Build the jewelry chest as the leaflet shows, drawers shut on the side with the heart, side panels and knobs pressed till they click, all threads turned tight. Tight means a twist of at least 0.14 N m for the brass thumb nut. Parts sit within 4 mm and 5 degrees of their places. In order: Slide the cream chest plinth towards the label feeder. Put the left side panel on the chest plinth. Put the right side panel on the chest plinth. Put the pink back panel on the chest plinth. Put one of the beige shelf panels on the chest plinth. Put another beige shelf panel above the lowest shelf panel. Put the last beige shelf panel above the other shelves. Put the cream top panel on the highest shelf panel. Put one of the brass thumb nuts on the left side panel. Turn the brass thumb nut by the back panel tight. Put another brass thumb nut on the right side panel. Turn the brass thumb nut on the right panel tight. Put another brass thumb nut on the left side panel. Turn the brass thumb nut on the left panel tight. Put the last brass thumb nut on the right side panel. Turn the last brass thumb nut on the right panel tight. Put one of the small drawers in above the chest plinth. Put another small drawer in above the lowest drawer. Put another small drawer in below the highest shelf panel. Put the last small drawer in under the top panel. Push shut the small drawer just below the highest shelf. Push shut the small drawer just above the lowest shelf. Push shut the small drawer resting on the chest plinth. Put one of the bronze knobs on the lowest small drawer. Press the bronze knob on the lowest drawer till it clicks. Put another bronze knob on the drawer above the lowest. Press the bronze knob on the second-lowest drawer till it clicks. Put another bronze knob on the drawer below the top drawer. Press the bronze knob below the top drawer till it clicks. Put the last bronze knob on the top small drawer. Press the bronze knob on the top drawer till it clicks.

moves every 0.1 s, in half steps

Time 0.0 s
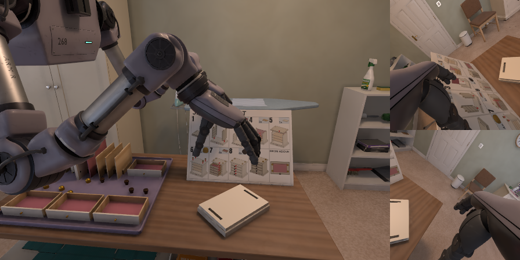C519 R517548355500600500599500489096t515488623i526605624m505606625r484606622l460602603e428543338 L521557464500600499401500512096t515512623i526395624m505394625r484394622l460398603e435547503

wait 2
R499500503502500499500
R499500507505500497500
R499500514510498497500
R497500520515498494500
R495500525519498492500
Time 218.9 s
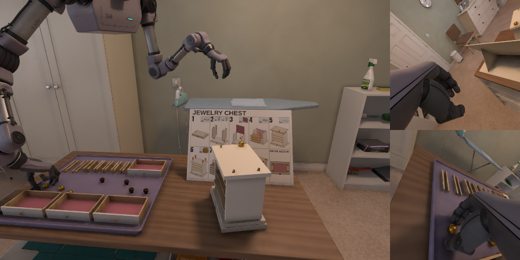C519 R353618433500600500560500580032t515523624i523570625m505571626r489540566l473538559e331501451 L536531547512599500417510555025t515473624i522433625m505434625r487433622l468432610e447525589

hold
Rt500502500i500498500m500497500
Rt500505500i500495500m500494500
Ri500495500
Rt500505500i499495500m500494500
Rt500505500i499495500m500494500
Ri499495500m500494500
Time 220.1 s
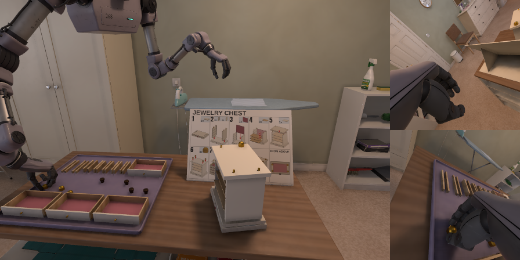C519 R353618433500600500560500580014t515531625i522560626m505558626r489540566l473538559e331501451 L536531547512599500417510555025t515473624i522433625m505434625r487433622l468432610e447525589

Rt501513496m500495497
Rt501513496i499492497m500494497r500500497
Rt501512497r500500497l500500498
Rl500500498
Rr500500497l500500498
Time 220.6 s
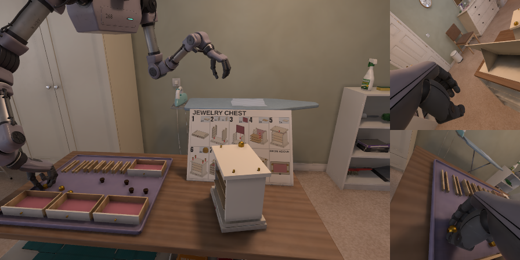C519 R353618433500600500560500580012t515532624i522559625m505558625r489540561l473538555e331501451 L536531547512599500417510555025t515473624i522433625m505434625r487433622l468432610e447525589

Rm500494498l500501498
R500498500r500501497l500501498
R500480500500498500500
R504460498r500501498l500501498
R521442489500494500500
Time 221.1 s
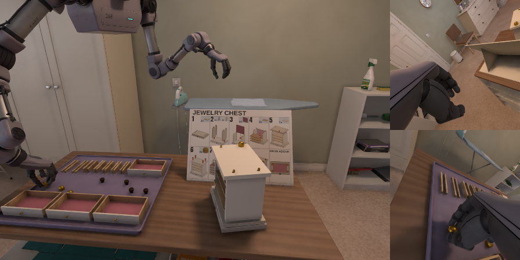C519 R354615433500600500559500581012t515532625i522559625m505558626r488541557l473539552e327497450 L536531547512599500417510555025t515473624i522433625m505434625r487433622l468432610e447525589

R546434480500492500500
R569434472500490500500r500502499l500501499
R578442467500488500500
R586448465502488499500
R589452463502490499500
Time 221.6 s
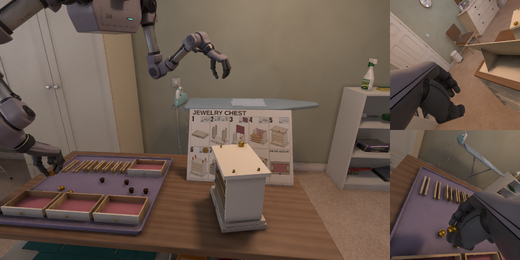C519 R371598426500600500551500586012t515532625i522559625m505558626r488543556l472540550e325488441 L536531547512599500417510555025t515473624i522433625m505434625r487433622l468432610e447525589

R593454462500490500500
R590460461500488500500
R590462461500488500500
R593462462500490500500
R593464462500490500500
